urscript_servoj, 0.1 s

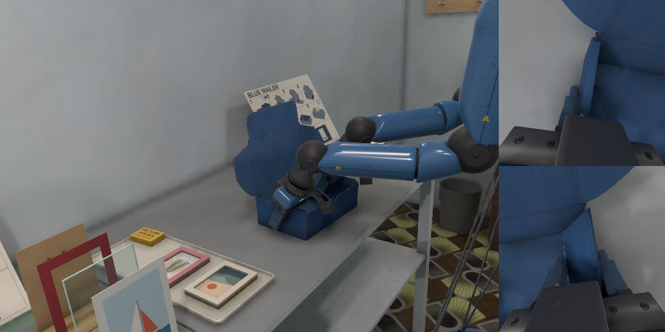R joints -48 16 73 -28 -74 60, 497 93 36, 52 -11 -85, -14 -99 4, 49. L joints 18 -1 93 14 -65 -29, 525 304 24, 51 -7 -86, -14 -99 -1, 14. Torso joints 759. Base. Camera -25 1159 535, 56 -76 -33, -82 -57 -8
servoj([-0.8337, 0.2781, 1.2815, -0.4935, -1.2910, 1.0417]) # right
rq_move(121) # right
servoj([0.3061, -0.0126, 1.6186, 0.2435, -1.1275, -0.5010]) # left
rq_move(218) # left
set_torso([0.759])
set_base([0.000, 0.000, 0.0000])

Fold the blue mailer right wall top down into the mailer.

servoj([-0.8266, 0.2673, 1.2660, -0.4951, -1.2531, 1.0546]) # right
rq_move(148) # right
servoj([0.3133, -0.0132, 1.5829, 0.2732, -1.0809, -0.5281]) # left
rq_move(226) # left
set_torso([0.758])
set_base([0.000, 0.000, 0.0002])
